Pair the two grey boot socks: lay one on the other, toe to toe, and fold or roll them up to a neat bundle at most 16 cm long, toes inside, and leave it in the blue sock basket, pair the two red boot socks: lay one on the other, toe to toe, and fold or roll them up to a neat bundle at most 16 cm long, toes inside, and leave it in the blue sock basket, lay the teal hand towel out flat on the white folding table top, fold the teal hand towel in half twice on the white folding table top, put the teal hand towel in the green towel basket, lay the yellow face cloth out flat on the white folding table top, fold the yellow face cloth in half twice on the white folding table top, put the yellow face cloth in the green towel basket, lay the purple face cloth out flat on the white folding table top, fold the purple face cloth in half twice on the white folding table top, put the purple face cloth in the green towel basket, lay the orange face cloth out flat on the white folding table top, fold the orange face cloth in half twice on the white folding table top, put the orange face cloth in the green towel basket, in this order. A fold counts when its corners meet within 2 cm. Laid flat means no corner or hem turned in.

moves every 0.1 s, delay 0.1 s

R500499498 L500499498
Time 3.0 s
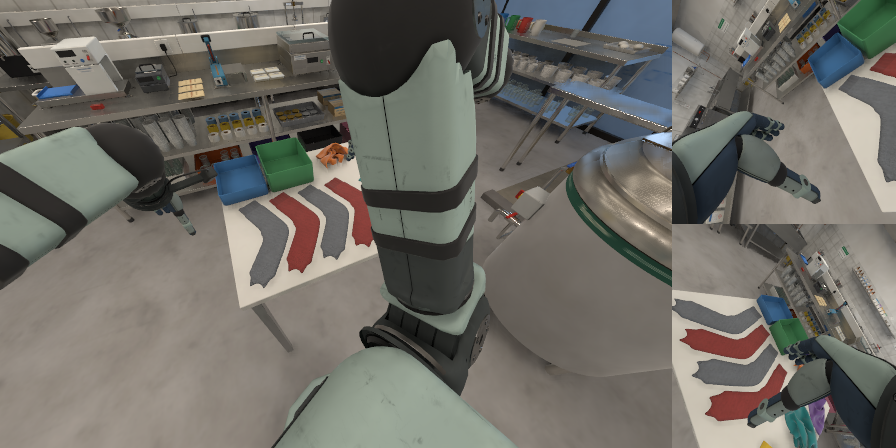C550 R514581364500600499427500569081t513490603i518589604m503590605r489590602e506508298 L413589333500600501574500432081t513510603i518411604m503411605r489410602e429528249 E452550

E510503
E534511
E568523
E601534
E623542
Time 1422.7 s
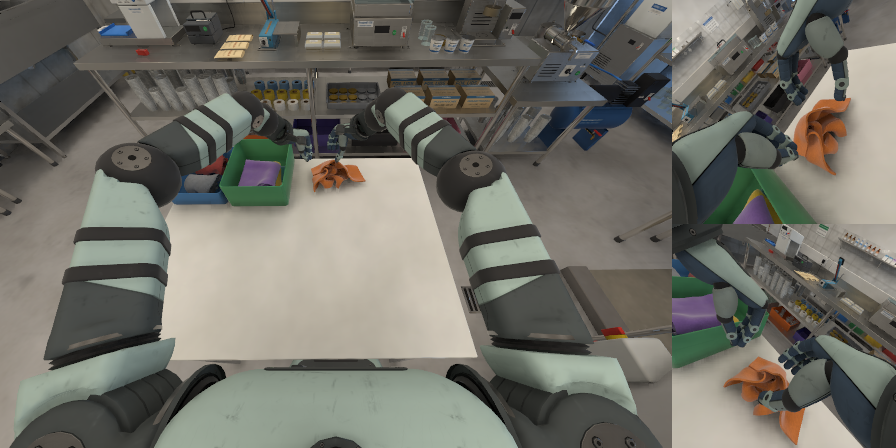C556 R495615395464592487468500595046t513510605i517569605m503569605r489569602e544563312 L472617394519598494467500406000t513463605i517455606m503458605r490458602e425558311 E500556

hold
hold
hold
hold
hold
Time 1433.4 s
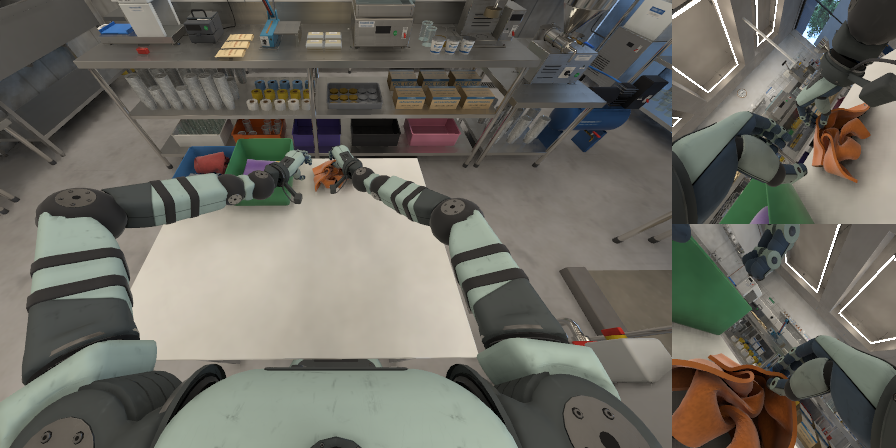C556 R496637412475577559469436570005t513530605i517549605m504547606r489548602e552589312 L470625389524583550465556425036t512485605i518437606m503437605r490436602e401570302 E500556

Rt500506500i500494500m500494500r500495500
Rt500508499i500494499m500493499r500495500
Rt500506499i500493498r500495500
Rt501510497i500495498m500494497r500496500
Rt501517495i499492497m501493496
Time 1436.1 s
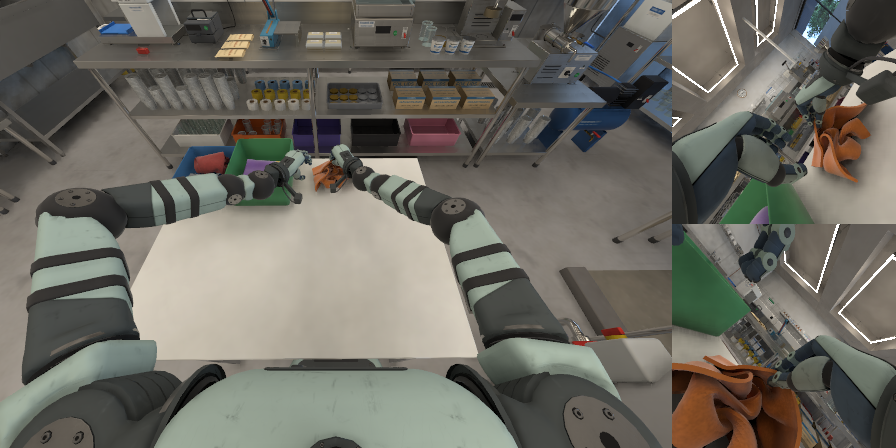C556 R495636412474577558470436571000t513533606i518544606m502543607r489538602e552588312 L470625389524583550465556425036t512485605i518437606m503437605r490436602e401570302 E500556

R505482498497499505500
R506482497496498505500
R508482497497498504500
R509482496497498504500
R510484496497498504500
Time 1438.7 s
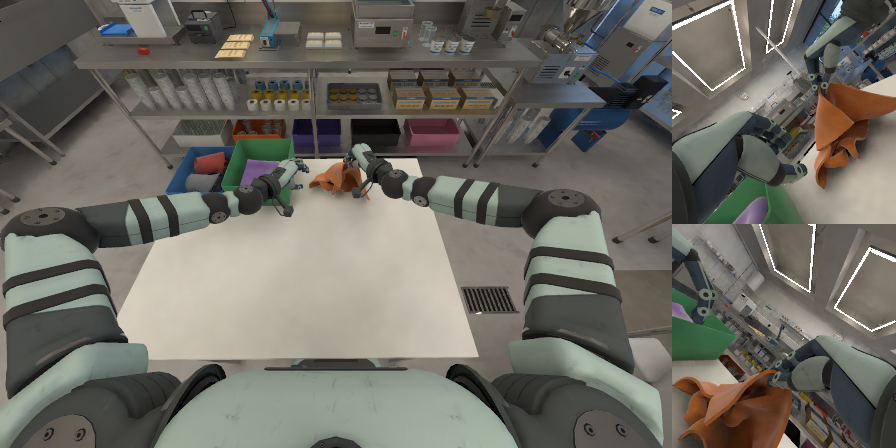C556 R506618388458574553477435572000t513533606i518544606m502543607r489538602e584575304 L469623377538578549469561427036t512485605i518437606m503437605r490436602e392573295 E500556

R501499496
L500499499
hold
hold
hold
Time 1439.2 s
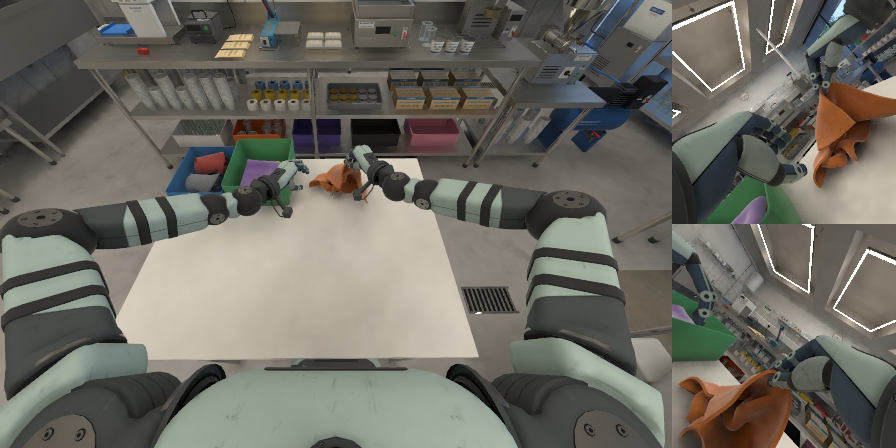C556 R506617387458573554477434572000t513533606i518544606m502543607r489538602e586574303 L469623376539578549469561427036t512485605i518437606m503437605r490436602e391573295 E500556

hold
hold
hold
hold
R500499498499502499500 L500499497500498499500
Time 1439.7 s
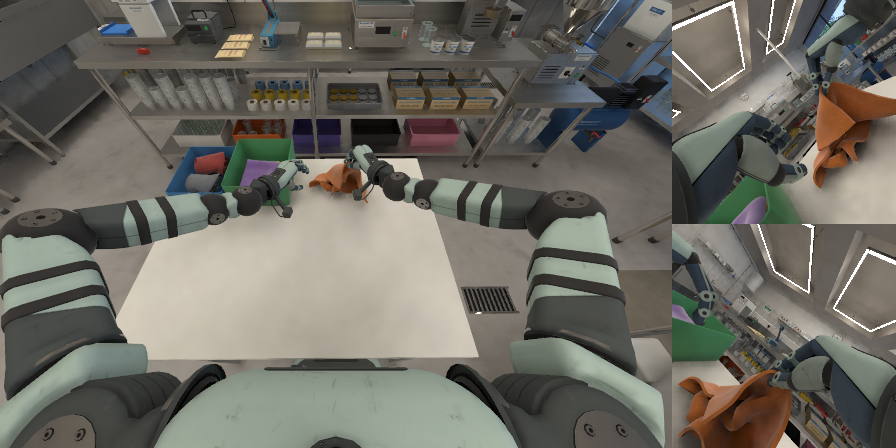C556 R506617387458573554477434572000t513533606i518544606m502543607r489538602e585574303 L469623376539578549469561427036t512485605i518437606m503437605r490436602e391573295 E500556

R500498498498504499500 L500499495500496498500
R499495497497506498500 L501498491500493498500
R499494496495509497500 L501497489500489497500
R498492495494512497500 L502497486501486496500
R498492495493514496500e488494506 L502497486501485495500
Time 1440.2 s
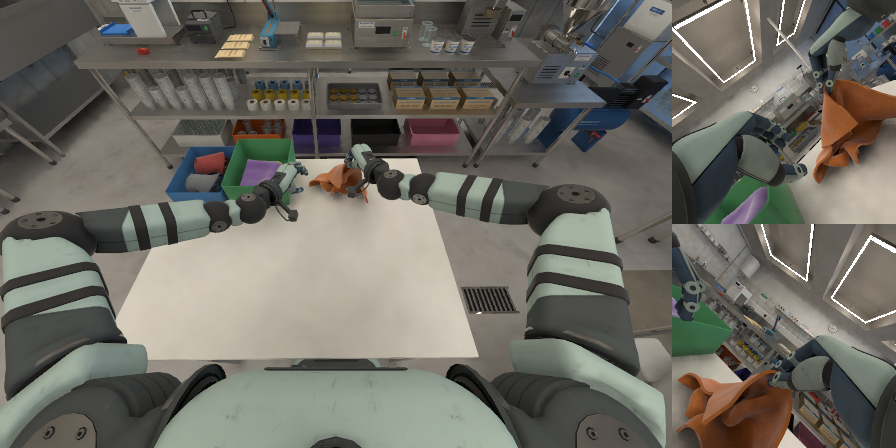C556 R507616386467578554484439578000t513533606i518544606m502543607r489538602e584572304 L469622373535577554482562424036t512485605i518437606m503437605r490436602e391574294 E500556

R499492496492514496500 L502498487500484494500
R499493496492514496500 L503498488500484494500
R499493498493513497500 L503499490499486492500
R499494498494511498500 L502500492499488490500e509513506
R500495498495510498500 L501500494499491487500
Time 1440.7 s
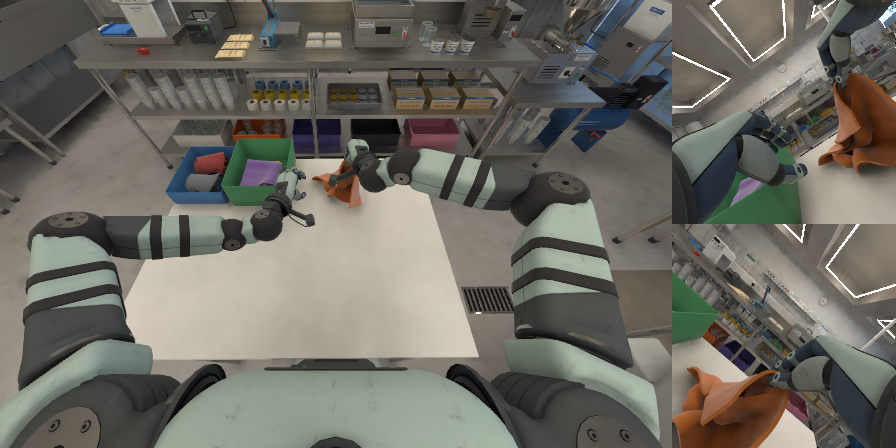C556 R506612385483585549501450587000t513533606i518543606m502543607r489538602e577569307 L470621368529573562511561422036t512485605i518437606m503437605r490436602e394578297 E500556

R500495498495509499500 L501500495499493485500
R499494499495508500500 L502500495499493484500
R500494499496508500500 L502501495498493485500
R500495499496508499500 L503500495498494485500
R500495499496508500500 L502500495499494484500
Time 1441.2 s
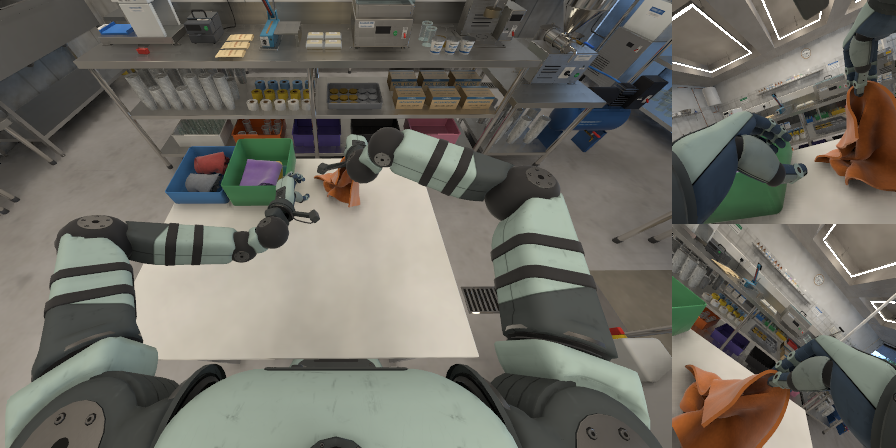C556 R506610385491589544514457589000t513533606i518543606m502543607r489538602e568568310 L471621366539566564537552423036t512485605i518437606m503437605r490436602e397583299 E500556

R499495498496508500500 L503500495499494484500
R500495498495508500500 L503500496499493484500
R500495499495508500500 L504500497499493484500
R500495499496508500500 L504501497498493485500
R500496499496507500500 L504500497498493485500
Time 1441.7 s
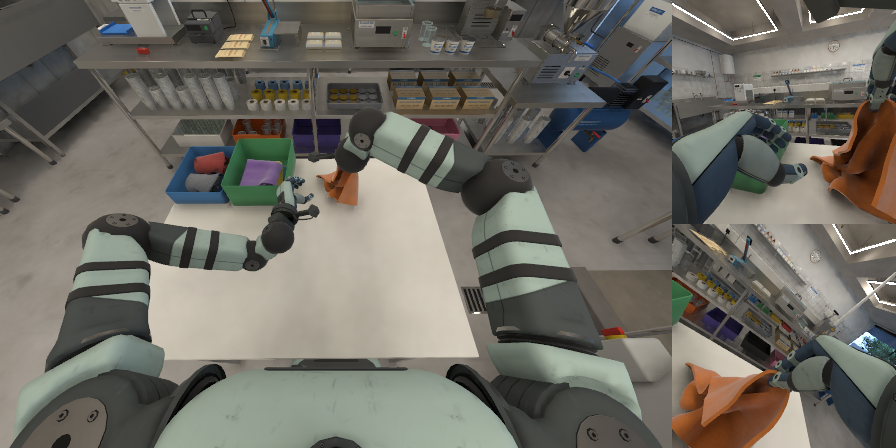C556 R506608384497593537527465590000t512533606i518543606m502543607r489538602e557567312 L473621364550554568559536428036t512485605i518437606m503437605r490436602e402586302 E500556

R500496499496507500500e479489501 L505500497499493484500
R500497499496508500500e479485498 L505501497499494484500
R500496499496508500500e477483497 L506500498499494485500e513503505
R500497498496507500500e479485497 L505500498498494486500e513498508
R501497499497506499500e482488496 L506500499499495488500e512496507
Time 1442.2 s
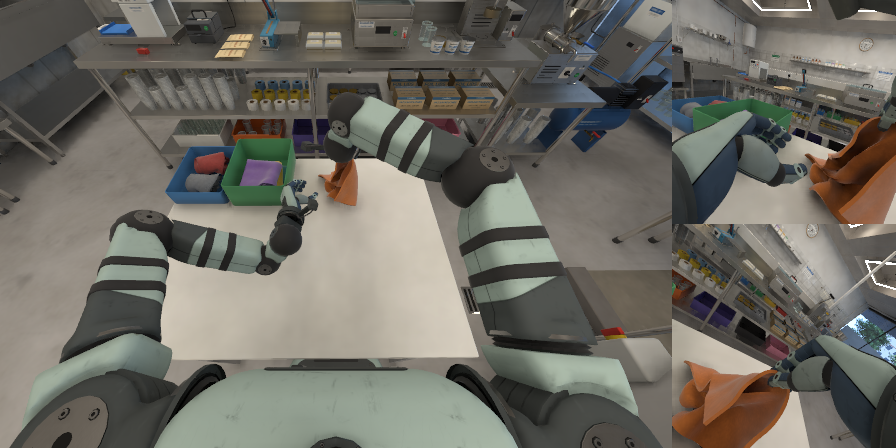C556 R506606384501595530539472588000t512533606i518543606m502543607r489538602e547561312 L475621364555541572574515435036t512485605i518437606m503437605r490436602e410588306 E500556

R502498499498505500500 L505500499499496492500e507498504
R501498499 L503500498499497495500
R501499498500501500500
hold
hold
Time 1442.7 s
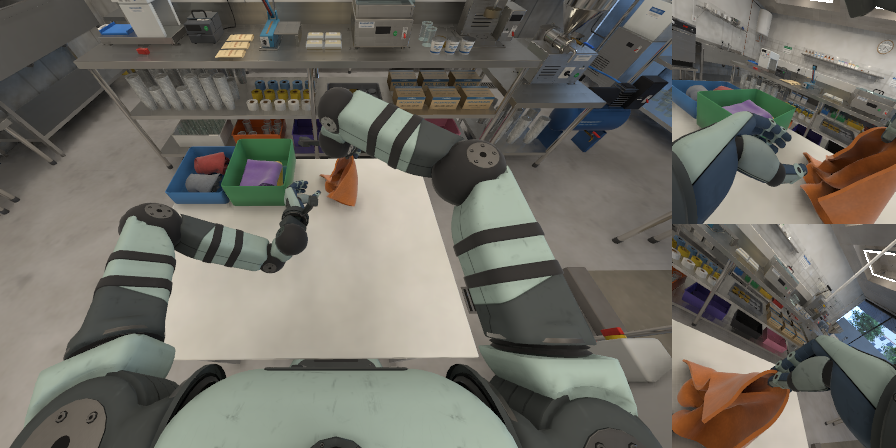C556 R506606384503596528544474586000t512533606i518543606m502543607r489538602e542557311 L476621365556536575579505439036t512485605i518437606m503437605r490436602e414586308 E500556

hold
hold
hold
hold
hold
B495500500
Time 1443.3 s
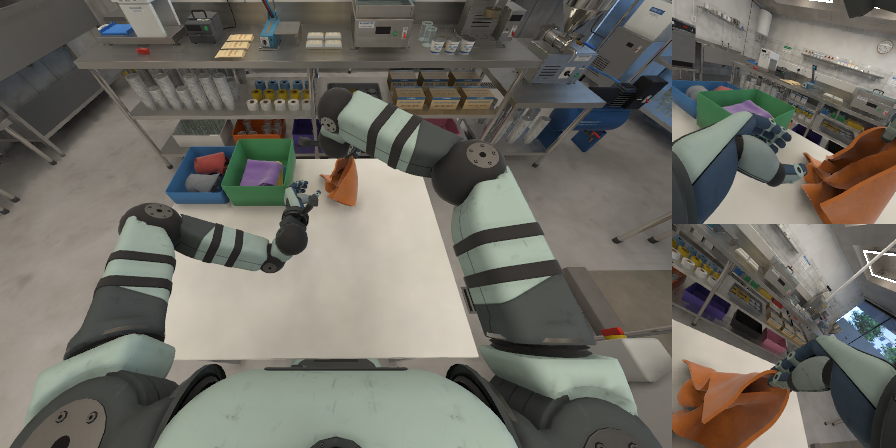C556 R506606384503596528544474586000t512533606i518543606m502543607r489538602e542557311 L476621365556536575579505439036t512485605i518437606m503437605r490436602e414586308 E500556

B485500500
B472499500
B460498500
B449498500
B442498500
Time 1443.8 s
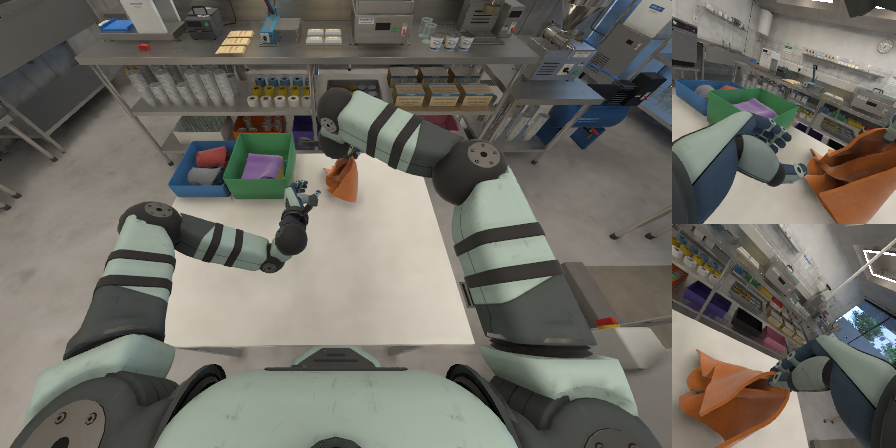C556 R506607383503596527544474586000t512533606i518543606m502543607r489538602e542557309 L476622364556536575579505439036t512485605i518437606m503437605r490436602e414585306 E500556

B438498499
B434498499
B434498500
B438497500
B444497500
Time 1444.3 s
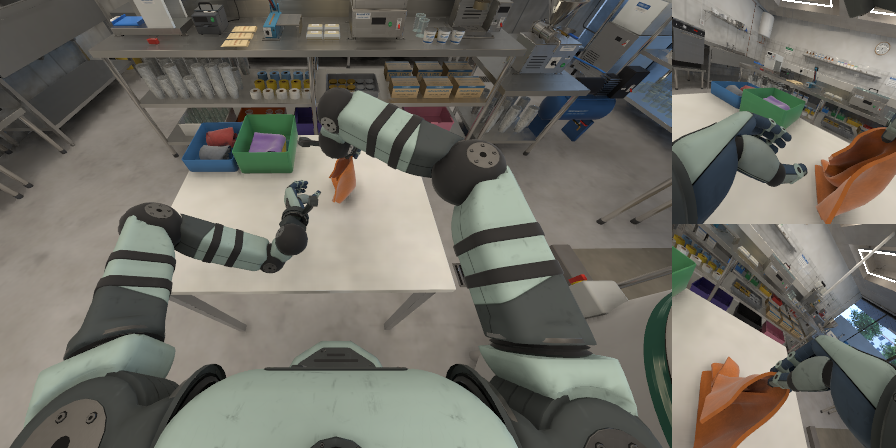C556 R506606384503596528544474586000t512533606i518543606m502543607r489538602e542557311 L476621365556536575579505439036t512485605i518437606m503437605r490436602e414586308 E500556

B452498500
B462499500
B473499500
B487500500
hold
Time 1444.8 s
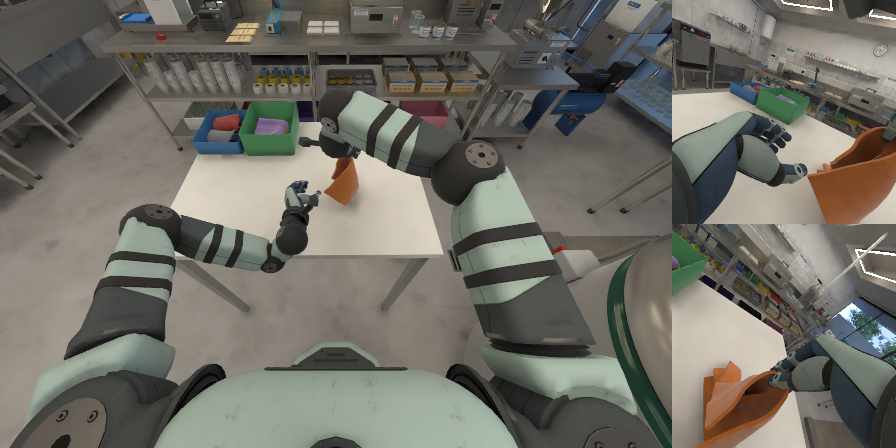C556 R506606385503596528544474586000t512533606i518543606m502543607r489538602e541558313 L476621365556536575579505439036t512485605i518437606m503437605r490436602e413587309 E500556

hold
hold
hold
hold
hold
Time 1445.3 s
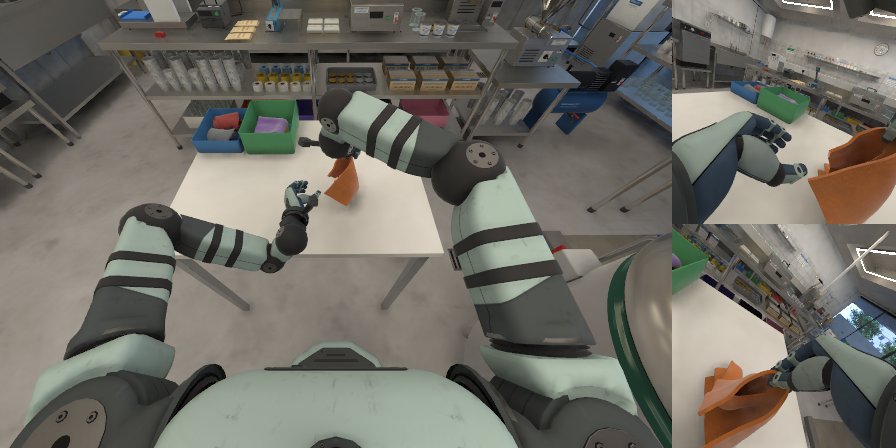C556 R506607384503596528544474586000t512533606i518543606m502543607r489538602e542557311 L476622365556536575579505439036t512485605i518437606m503437605r490436602e414586307 E500556

hold
hold
hold
hold
hold
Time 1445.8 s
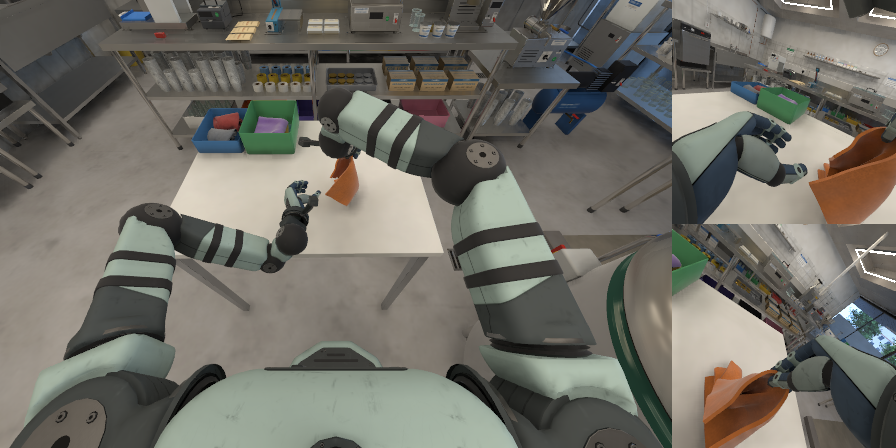C556 R506606384503596528544474586000t512533606i518543606m502543607r489538602e542557311 L476621365556536575579505439036t512485605i518437606m503437605r490436602e414586308 E500556

hold
hold
hold
hold
hold
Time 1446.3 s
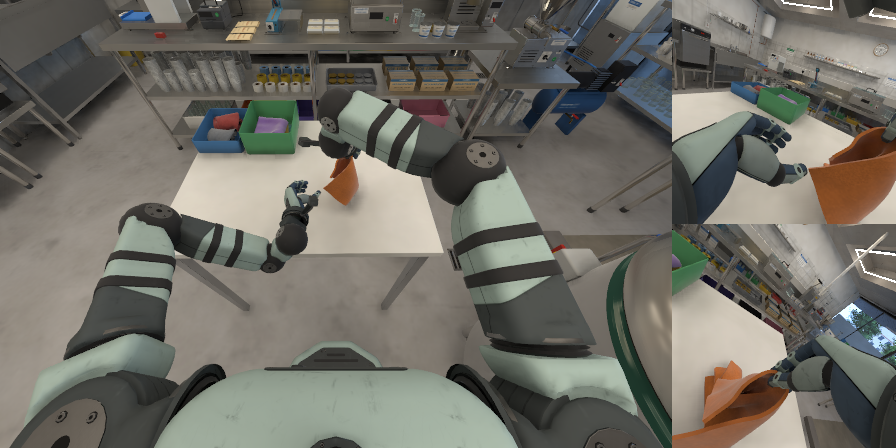C556 R506606384503596528544474586000t512533606i518543606m502543607r489538602e542557311 L476621365556536575579505439036t512485605i518437606m503437605r490436602e414586308 E500556

hold
hold
hold
hold
hold
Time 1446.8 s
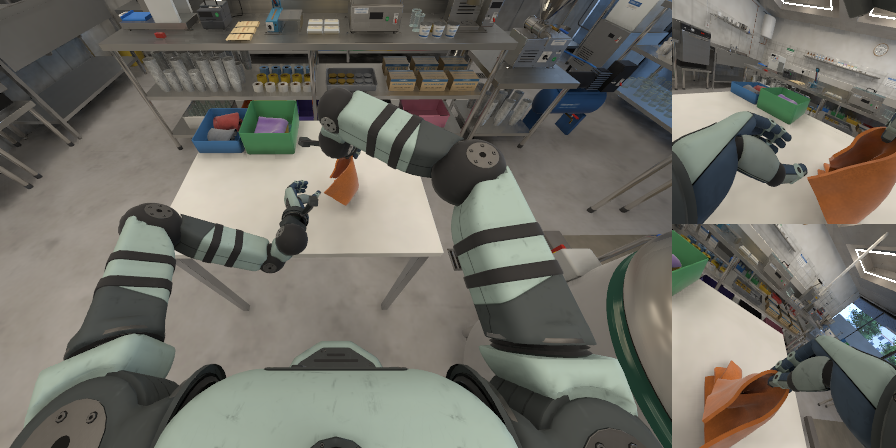C556 R506606384503596528544474586000t512533606i518543606m502543607r489538602e542557311 L476621365556536575579505439036t512485605i518437606m503437605r490436602e414586308 E500556

hold
hold
hold
hold
hold
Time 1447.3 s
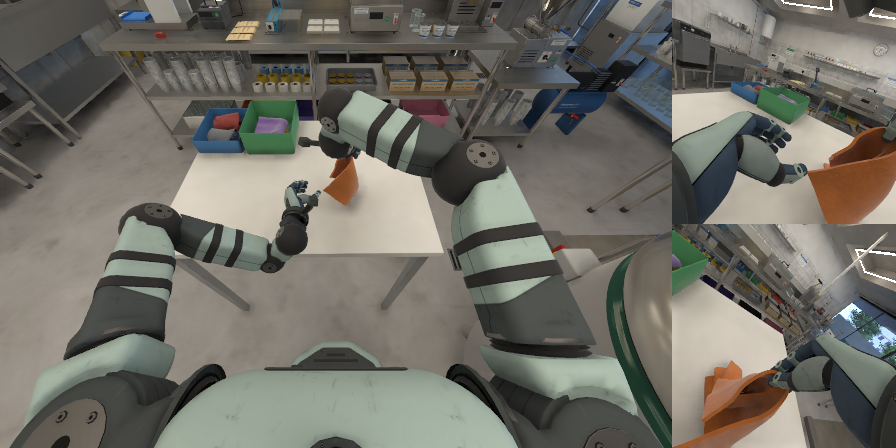C556 R506606384503596528544474586000t512533606i518543606m502543607r489538602e542557311 L476621365556536575579505439036t512485605i518437606m503437605r490436602e414586308 E500556

hold
L502499498t500498500i500502500m500502500r500501500
L503498499t500494500i500505500m500505500r500505500
L505497501t500494499i500503499m500502499e495508496
L507496503500500501500t501482496i500510498m500505499r500504500e495510496
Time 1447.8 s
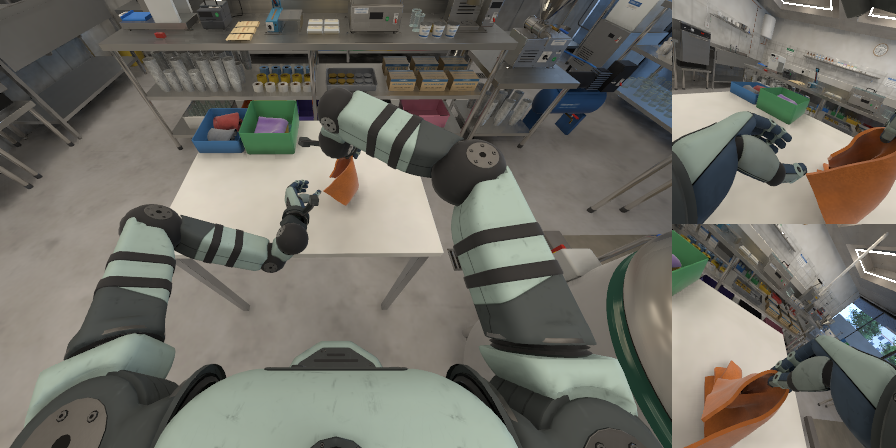C556 R506606384503596528544474586000t512533606i518543606m502543607r489538602e542557311 L477621365556536575579505439032t513483605i518439606m503439606r490438602e413587308 E500556

L509494505t500498500i500502500m500502500
L509494506501501501500t501493499i500504500m500503500
L510494506501501501500t500507502i500497501m500500501
L510494506t500505501
L510494506500500501500
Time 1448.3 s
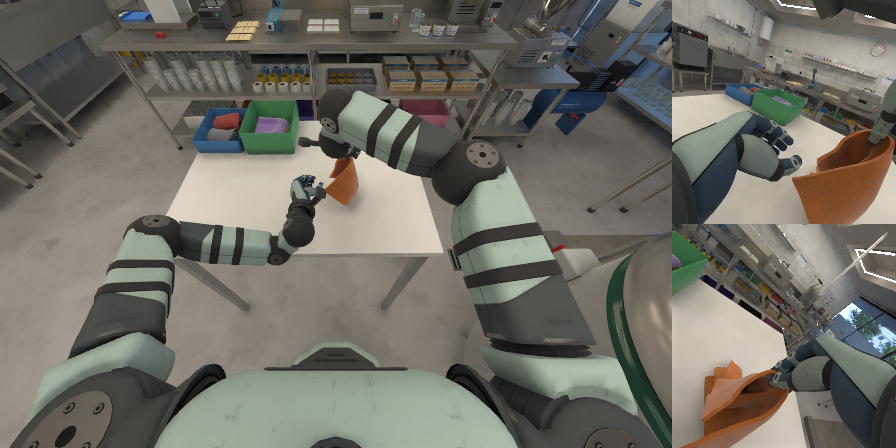C556 R506606384503596528544474586000t512533606i518543606m502543607r489538602e542557311 L481619369555537575579507438018t513474604i518445605m503443605r490442602e412592306 E500556

L510494507
L510494507
L509494507501501501500
L508494506
L507495504
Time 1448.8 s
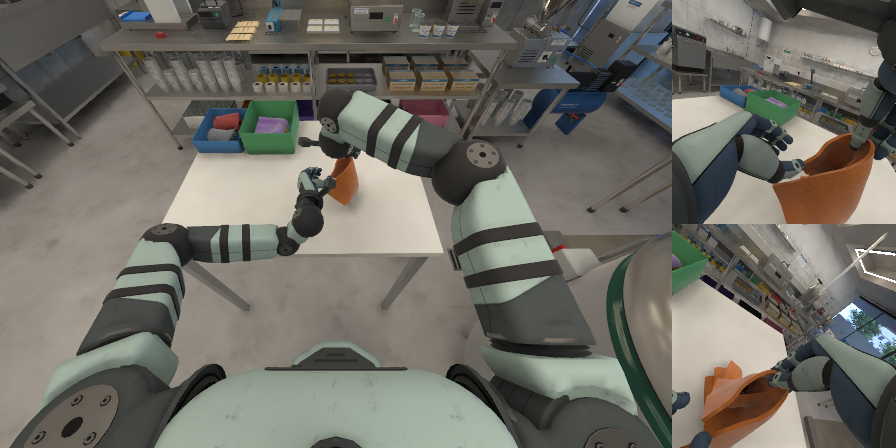C556 R506606384503596528544474586000t512533606i518543606m502543607r489538602e542557311 L486616374555538574578508438024t513479604i518442605m503442606r490442602e415598305 E500556

L506496503
L504497501
hold
hold
hold
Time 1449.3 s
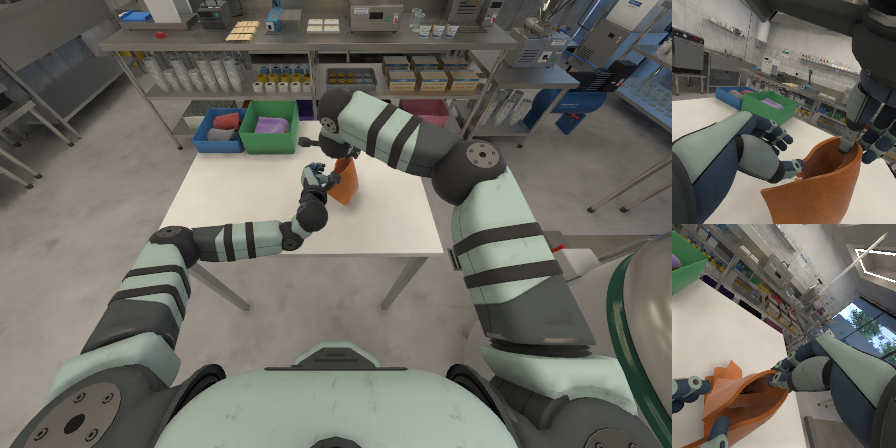C556 R506606384503596528544474586000t512533606i518543606m502543607r489538602e542557311 L488615376555538574578508438024t513479604i518442605m503442606r490442602e416600305 E500556

hold
hold
L500500498500500501500
hold
hold
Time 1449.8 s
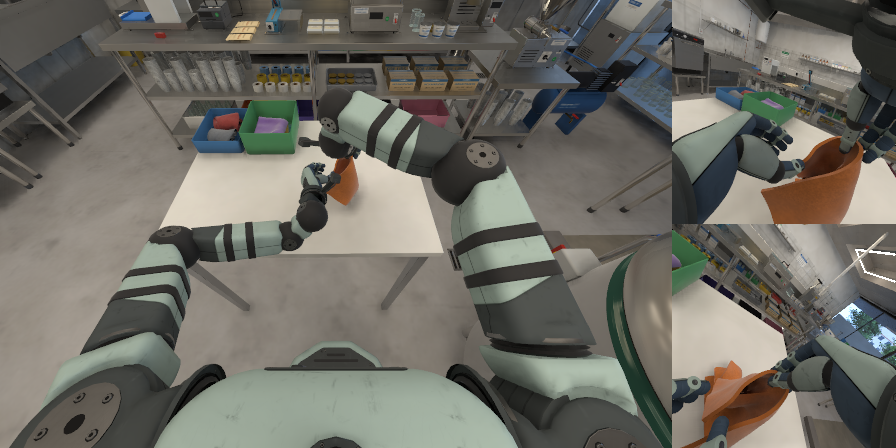C556 R506606384503596528544474586000t512533606i518543606m502543607r489538602e542557311 L488615376555538574578509438024t513479604i518442605m503442606r490442602e416600305 E500556

L501499498
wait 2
L502500498
L503500499
L504501500
L506502500
L507503500500500499500
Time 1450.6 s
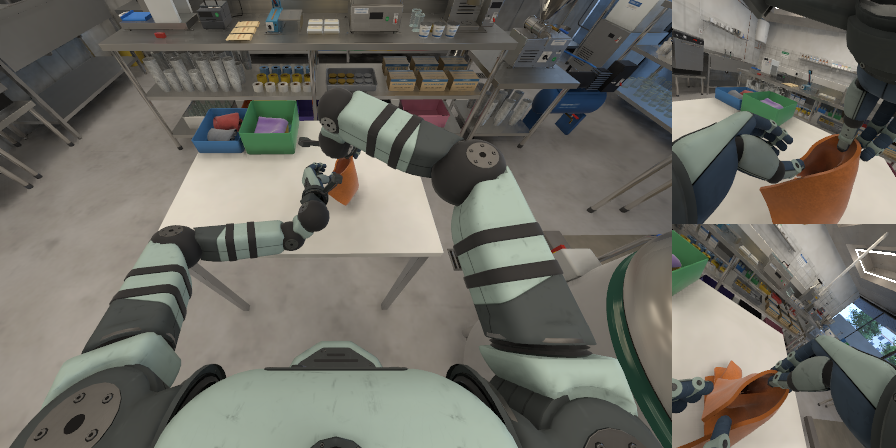C556 R506606384503596528544474586000t512533606i518543606m502543607r489538602e542557311 L489615376555538574578509438024t513479604i518442605m503442606r490442602e417600305 E500556

L508503501
L507503502
L506503503
L505503505
L504503506
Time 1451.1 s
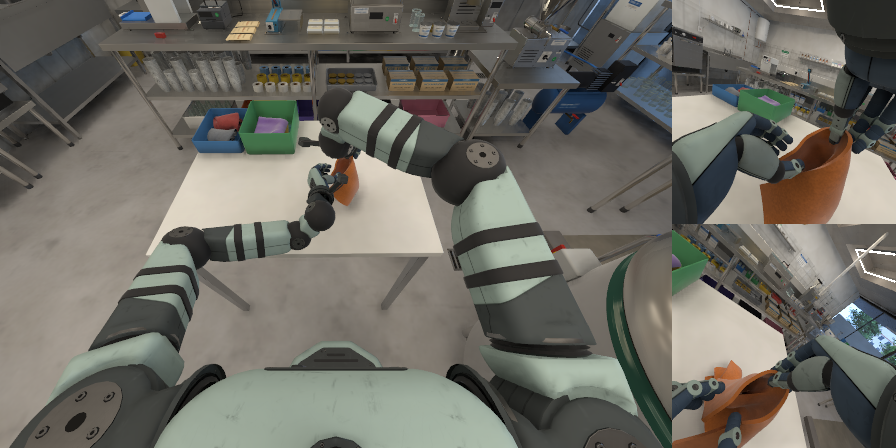C556 R506606384503596528544474586000t512533606i518543606m502543607r489538602e542557311 L492617378555538574578508438024t513479604i518442605m503442606r490442602e420602306 E500556

L503502506
L502502506
L501501504
L501501502
hold
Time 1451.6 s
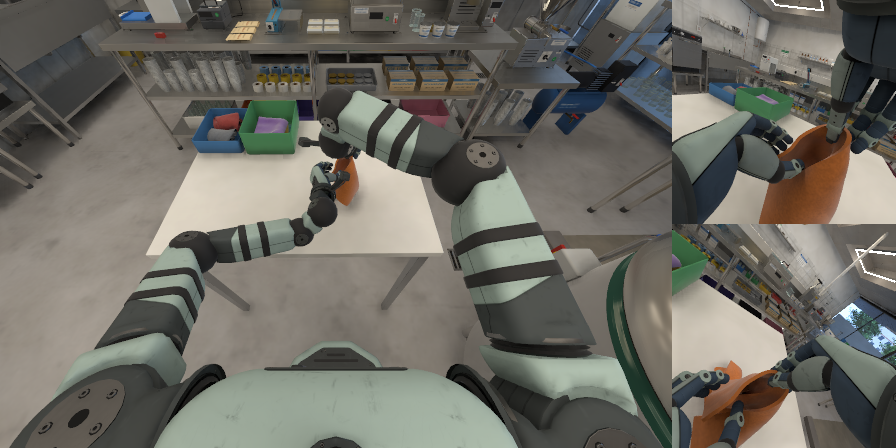C556 R506606384503596528544474586000t512533606i518543606m502543607r489538602e542557311 L493619382555538574578508438024t513479604i518442605m503442606r490442602e423605305 E500556

L500499499
hold
hold
hold
hold
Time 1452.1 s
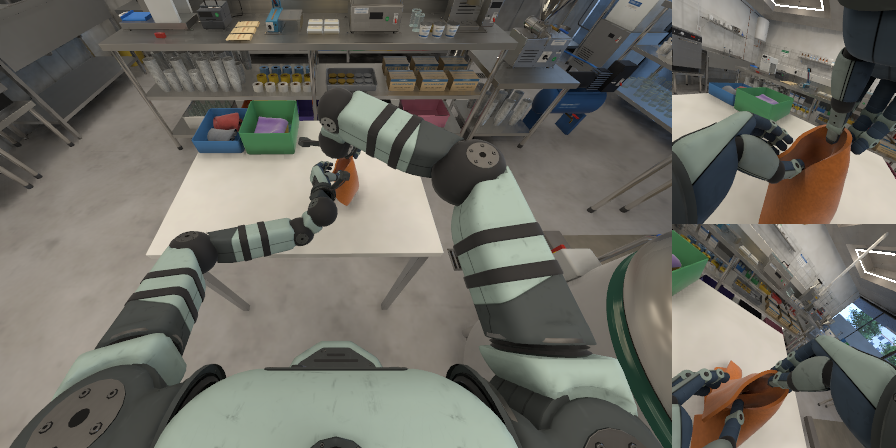C556 R506606384503596528544474586000t512533606i518543606m502543607r489538602e542557311 L493619382555538574578508438024t513479604i518442605m503442606r490442602e423605305 E500556

Lt500498500i500502500m500503499r500502500
L501499499t500495500i500505500m500506499r500505500
Lt500495500r500505500
L501500500t500495500i500505500m500505500r500506500
Lt500496500i500505500m500504500r500506500
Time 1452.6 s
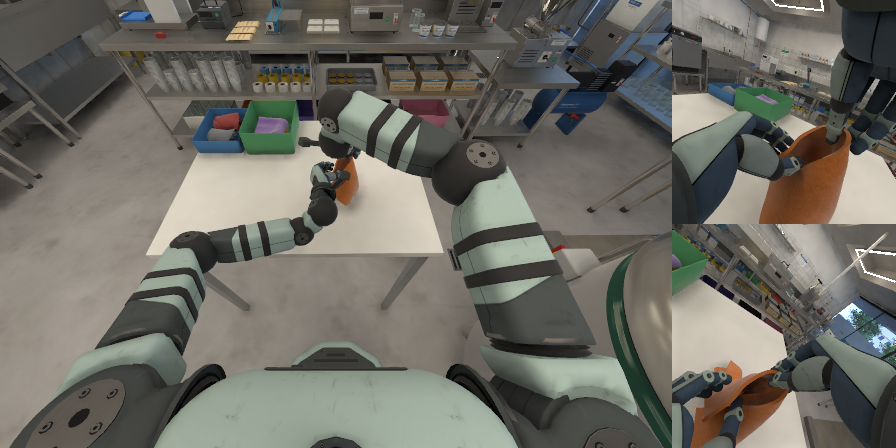C556 R506606384503596528544474586000t512533606i518543606m502543607r489538602e542557311 L493619382555538574578508438015t513475605i518447605m503447605r490446602e423605305 E500556

L501500499501499500500t500496500i500505500m500504500r500506500
L501499499t500496500i500505500m500505500r500506500
Lt500495500i500506500m500504500r500506500
Lt500495500i500506500m500505500r500506500
Lt500495500i500506499m500505500r500506500
